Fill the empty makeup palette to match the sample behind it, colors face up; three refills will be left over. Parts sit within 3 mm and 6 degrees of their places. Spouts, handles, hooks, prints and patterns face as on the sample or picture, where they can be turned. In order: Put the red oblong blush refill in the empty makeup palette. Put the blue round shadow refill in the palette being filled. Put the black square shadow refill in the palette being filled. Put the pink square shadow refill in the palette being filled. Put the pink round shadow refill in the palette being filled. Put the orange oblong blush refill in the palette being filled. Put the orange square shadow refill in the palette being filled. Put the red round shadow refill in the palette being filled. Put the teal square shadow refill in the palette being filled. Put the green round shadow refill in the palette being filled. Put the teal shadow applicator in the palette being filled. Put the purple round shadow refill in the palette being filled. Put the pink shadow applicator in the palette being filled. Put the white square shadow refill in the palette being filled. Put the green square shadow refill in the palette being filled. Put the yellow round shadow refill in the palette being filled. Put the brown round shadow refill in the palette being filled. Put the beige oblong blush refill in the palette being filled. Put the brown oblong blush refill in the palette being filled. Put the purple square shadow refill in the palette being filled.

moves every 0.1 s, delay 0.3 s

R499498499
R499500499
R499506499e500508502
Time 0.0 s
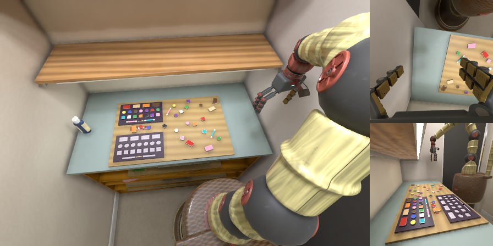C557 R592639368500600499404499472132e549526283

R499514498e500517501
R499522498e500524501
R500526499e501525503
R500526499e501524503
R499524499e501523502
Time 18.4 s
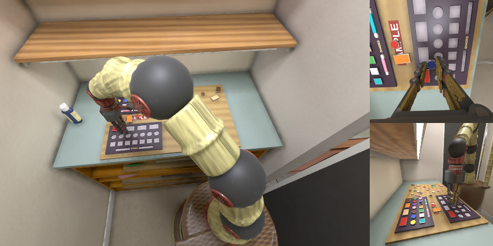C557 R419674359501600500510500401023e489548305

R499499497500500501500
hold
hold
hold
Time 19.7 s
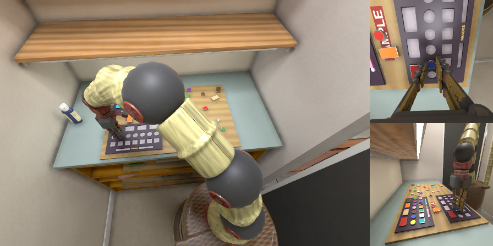C557 R415679355500600500510500401023e485550303

R501499499500500500507
hold
hold
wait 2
R502497499
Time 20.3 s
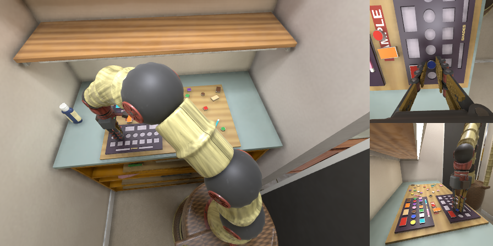C557 R415680355500600500510500401023e485551304

R502491499
R502486500
R505484503500502501500
R511486506500505500506
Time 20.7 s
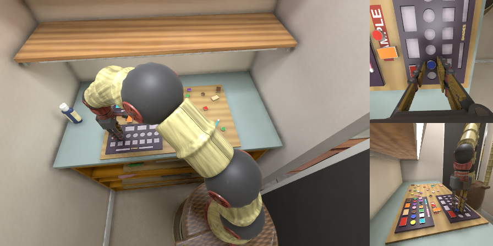C557 R415680355500600500510500401030e485550304

R521491512500509500500
R530495518500512500500
R539499523500514500500
R543498526500515500500
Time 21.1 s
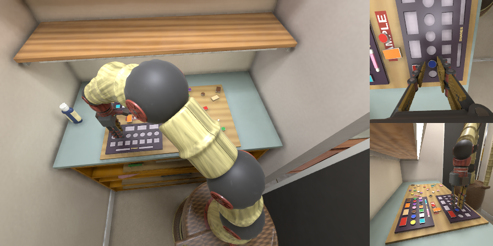C557 R417675356500600500507500400030e488548303

R545498526500516500500
R545498526500516500500
R545498527501515499500
R545499527501515499500
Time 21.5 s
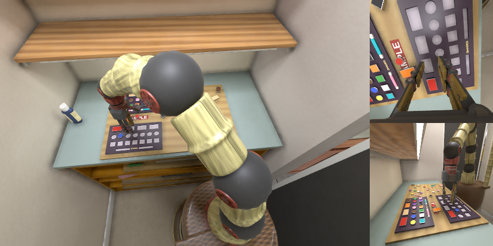C557 R430674364500600500489500401036e495546306

R545500527500516499500
R544501527500516500500
R540503524500514500500
R534504519501512499500
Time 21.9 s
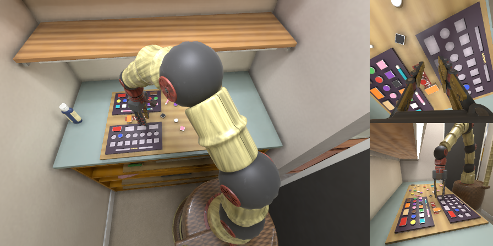C557 R447675375500600500468500405036e502544309

R525504513501510499500
R516503508501507499500
R508501504
hold
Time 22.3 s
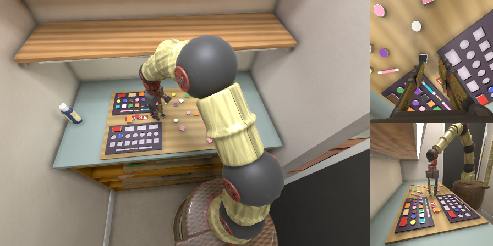C557 R463676385499600499449499414036e508544313

R501498499500500500500
hold
R501498499
R501500500500501500500
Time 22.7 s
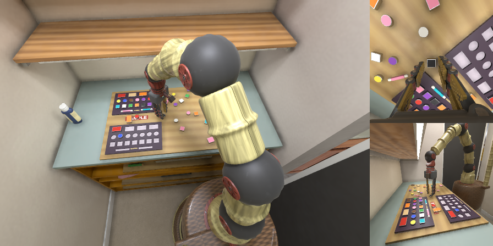C557 R467678388500600500444500417036e510545315

R500503500500503500500
R500506500
R500506500
R501505499500501500486
R501503499
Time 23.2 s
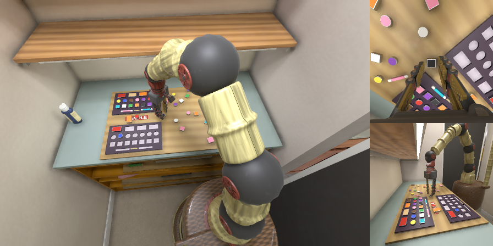C557 R467678388500600500442500418036e509545315

hold
hold
R501498500500499501486
hold
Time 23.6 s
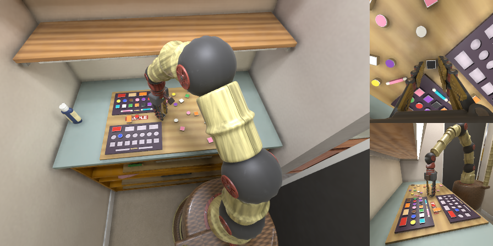C557 R467681388501600500441500419036e509547316

R502497499500500500500
R502492499501500500492
R501486498
R498482495500497500500
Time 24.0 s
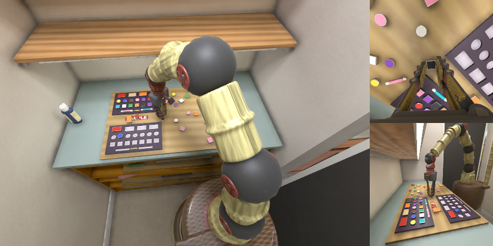C557 R466681388500600500442500419024e509547317

R495481490500494500500
R490486481500489500500
R486491472500486500500
R481495465499483500500
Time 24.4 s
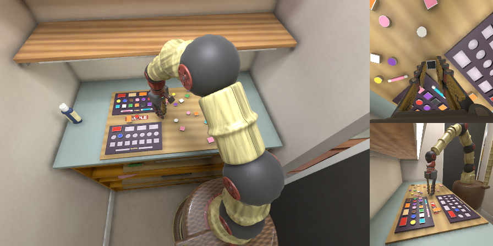C557 R466677387500600500443500418024e510545314

R478497461499481500500
R477498459500481500500
R477499458500481500500
R477498458499481501500
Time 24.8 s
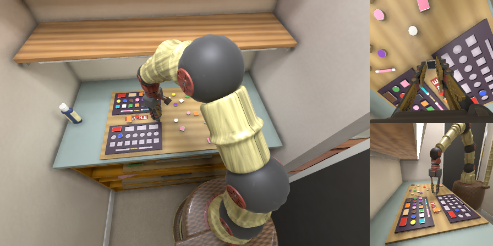C557 R461673377500600500458501409024e509541308

R478499459499481501500
R480501464499482500500
R483503469499484500500
R488504478499488500500
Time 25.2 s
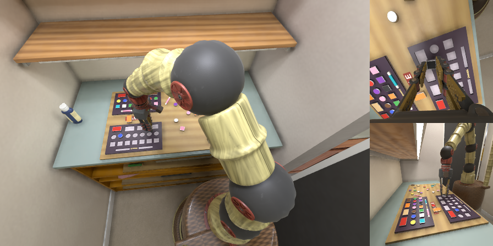C557 R451673361501600501484501401024e507539300

R493503485500492501500
R498501493500496501500
hold
hold
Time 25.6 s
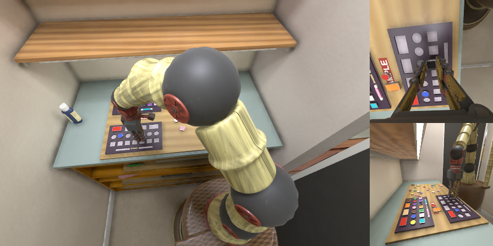C557 R444675349501600500506500400024e504538295

hold
R501498499
hold
R501498498
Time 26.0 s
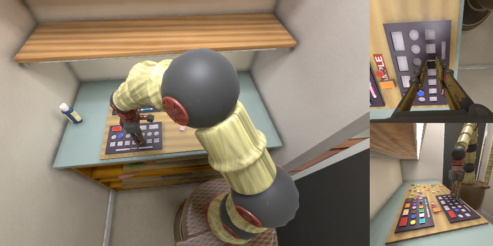C557 R443676347500600500510500401024e504538295

hold
hold
R501498500
hold
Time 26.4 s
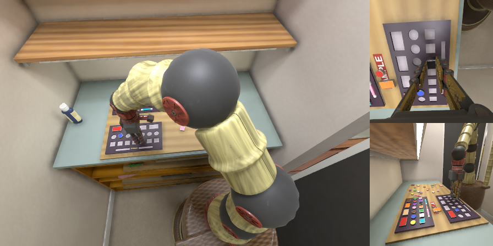C557 R443676347500600500510500400024e504538294

R501499500500499500500
R502502499
R502505499500499500500
R502507499
R502507500
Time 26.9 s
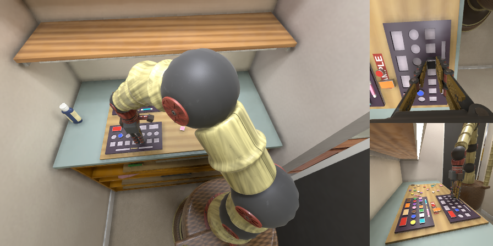C557 R443676347500600500511500401024e504538295

R502506500
R501504499
R501501499
hold
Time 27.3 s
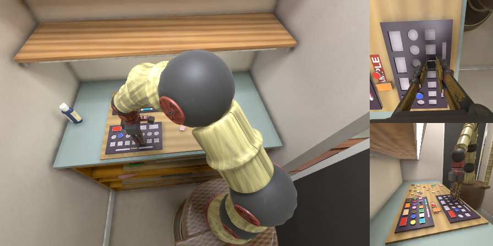C557 R443679347500600500511500401024e503540296

hold
R501500499500500500510
R501500499500500500507
Re496498504
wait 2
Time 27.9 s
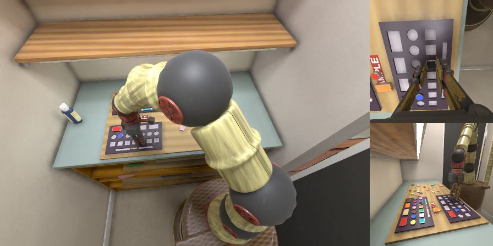C557 R443680347500600500511500401024e502540296

hold
R502494499
R502488499
R504483501500501500500
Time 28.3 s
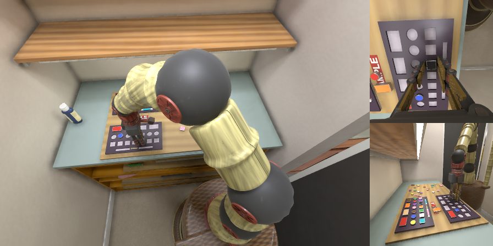C557 R443680347500600500511500401031e502540296

R509481502500502500500
R519484506500504500506
R530489510500506500500
R540495515500508500500
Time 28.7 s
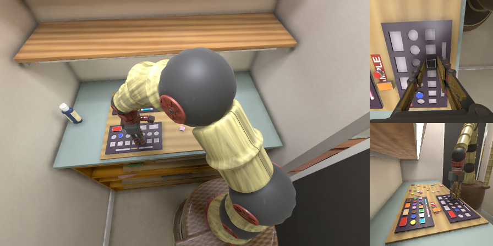C557 R444677347500600500511500401031e503538295

R547500517500509500500
R551502519500509500500
R553502519500509500500
R554502519501510499500
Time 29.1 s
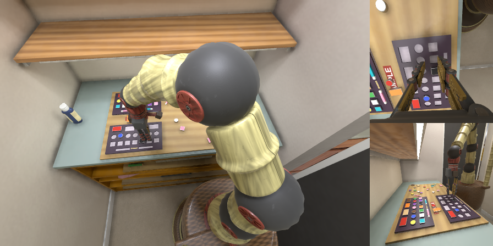C557 R454673351500600500503500400034e510536294

R554504518501510499500
R550504518501509499500
R544505516500508499500
R534505512500507499500
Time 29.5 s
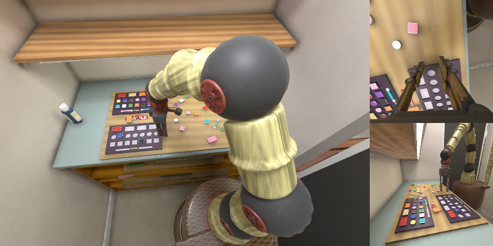C557 R474674359499600499490499401037e518534295

R524505508500505499500
R514503504501503499500
hold
hold
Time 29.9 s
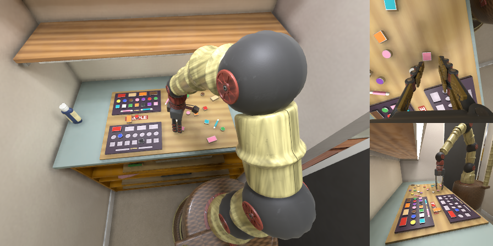C557 R489676365499600499479499402037e523534297

hold
R501501500500498500500
R501504500500496500500
R501507500500496500500
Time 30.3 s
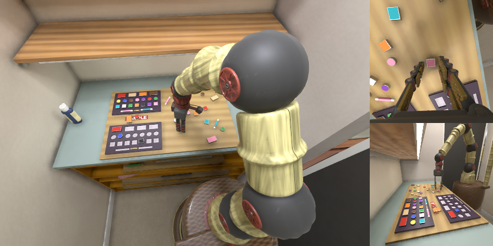C557 R494678366500600500476500403037e524535298

R501506500500498500485
R501504500
R501501499
R501500499
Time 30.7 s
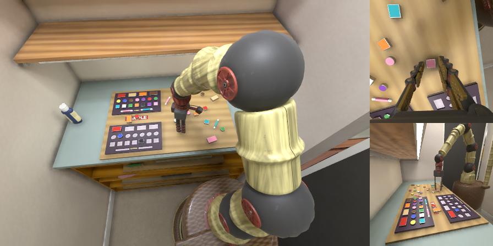C557 R494679366500600500480500402037e524535299

hold
hold
R501498499500500500493
hold
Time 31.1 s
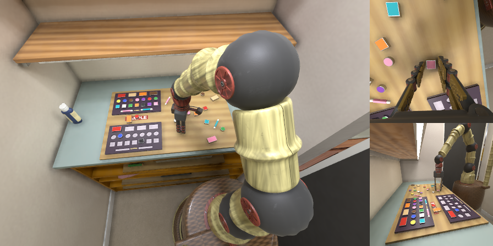C557 R494681366500600500480500402032e523536300

R501498499500500500492
hold
R501495500
R501489500
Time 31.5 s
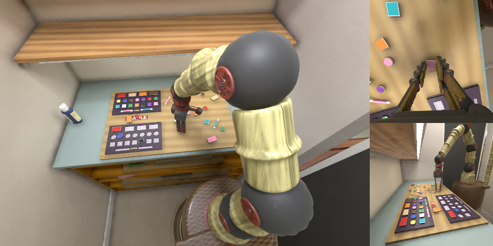C557 R494681366500600500480500402024e523536300

R499484498501499500500
R495481496501498500500
R487482491500496500500
R478485487499493500500
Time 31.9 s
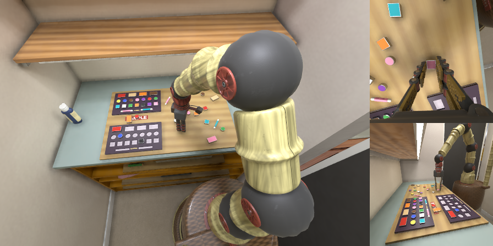C557 R494680366500600500480500402024e524535299

R469490483499491500500
R463495480500491500500
R460499478500490501500
R459503477500490501500
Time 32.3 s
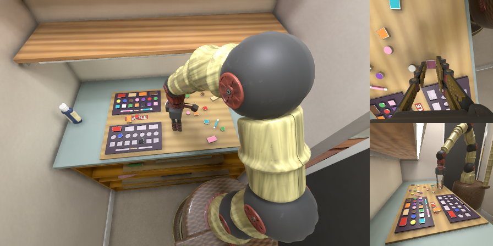C557 R487673363501600500487500401024e523533294

R462504479499490501500
R467505481499491501500
R475505485499493502500
R483504490500495502500
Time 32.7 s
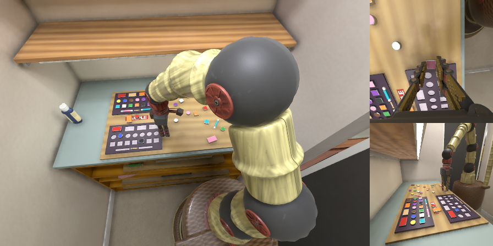C557 R473673356501600501499501400024e518533292

R491502494500497501500
hold
hold
hold
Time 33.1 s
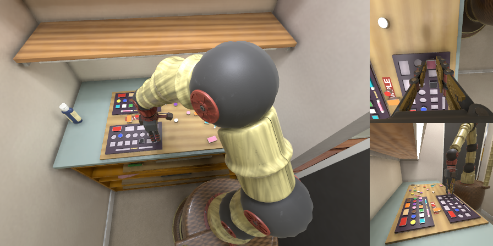C557 R462675349500600500510500400024e514535292

hold
R501502499
R501505499
R501508499
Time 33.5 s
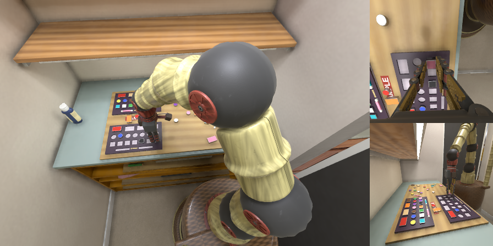C557 R461676349500600500510500401024e513535292

R501507499
R502506499
R502503499
hold
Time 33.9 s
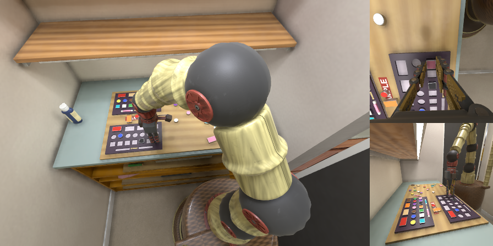C557 R461678349500600500510500401024e512536293

R501500499
hold
hold
R501498499
hold
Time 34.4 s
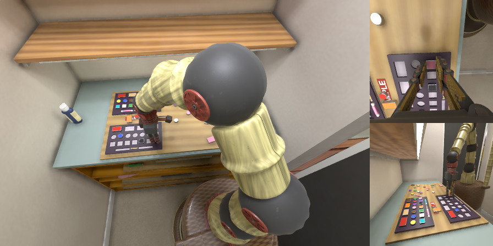C557 R461680349500600500510500401024e511536294

hold
hold
R501498500500500500510
R501498500500500500507
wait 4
R501497499
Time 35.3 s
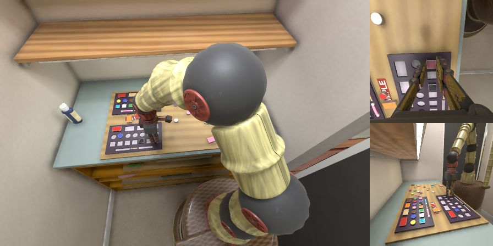C557 R461680349501600500510500401025e511536294

R501492499
R503487501
R507486505
R514489512500500500507
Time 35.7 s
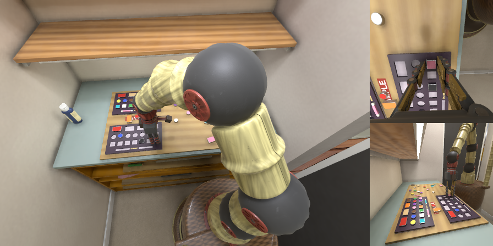C557 R461679349501600500510500401031e511536294

R523493522
R531496531
R538499538
R542499541
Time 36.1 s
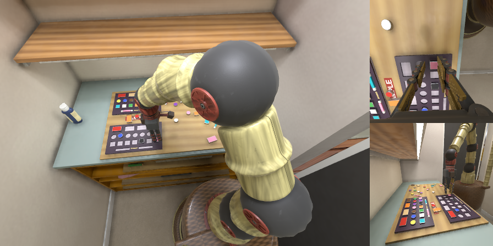C557 R464675353500600500510500401031e514535293

R543499543
R543498543
R544500543
R542502542
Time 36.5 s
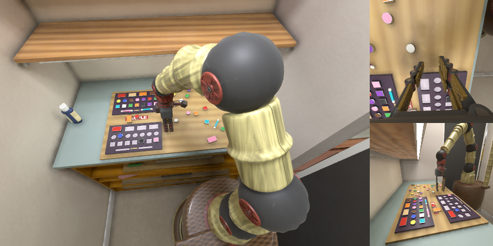C557 R479675368500600499510499401038e518536299

R537504537
R530505529
R521504520
R513503511
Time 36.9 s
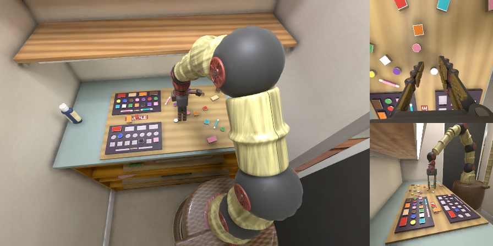C557 R495676385499600499510499401038e522538308

R506501505
hold
hold
hold
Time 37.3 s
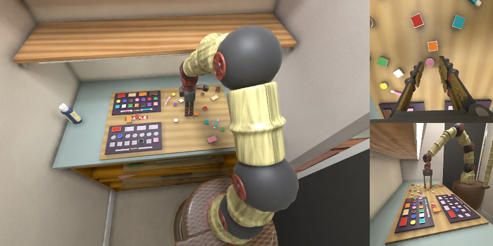C557 R502678392500600499510499401038e525541314

R500501500
R500504501
R501506501
R501506500501500500484
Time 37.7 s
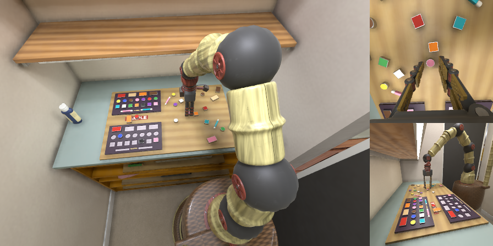C557 R502678392500600500510500401038e525541314

R501504499
R501502498
hold
hold
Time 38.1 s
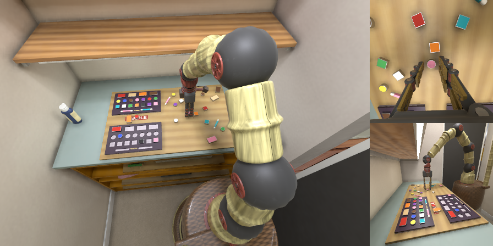C557 R502681393500600500510500401038e524543316

R501498500500500500488
hold
hold
R501498499500500501493
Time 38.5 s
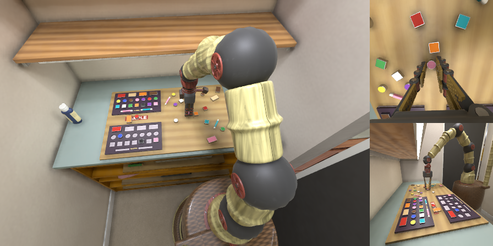C557 R502681392500600501510500401024e524543316

R501497499500500501504
R501492499
R500486499
R496482497
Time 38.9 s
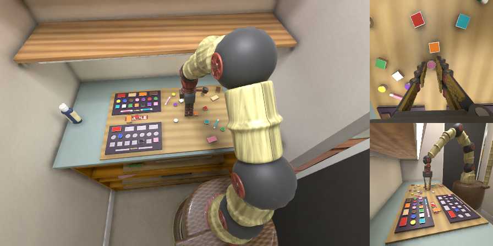C557 R502681392500600500510500401023e524543316

R490483493
R478487488
R468491482
R458495477
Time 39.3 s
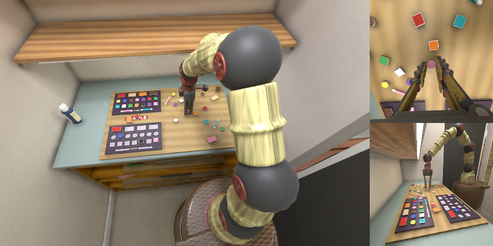C557 R501676392500600501510501401023e525541314

R453498474
R451499473
R451499473
R451498473499500501500
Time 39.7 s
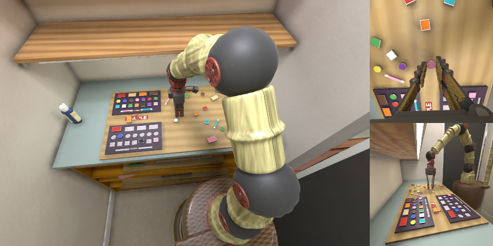C557 R490674386500600501510501401023e521539309

R451498473
R451498474
R451499474
R451498473
